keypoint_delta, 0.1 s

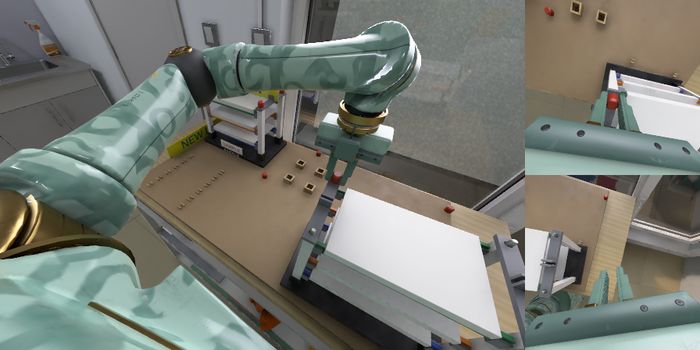R 486 208 6, 23 91 35, 97 -19 -15, 15. L 155 286 282, 0 100 -1, 87 0 -50, 20. Base. Head 34 45. Camera 558, 0 71 71, 100 0 0

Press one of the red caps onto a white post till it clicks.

R500500500 L500498500518501491484501511
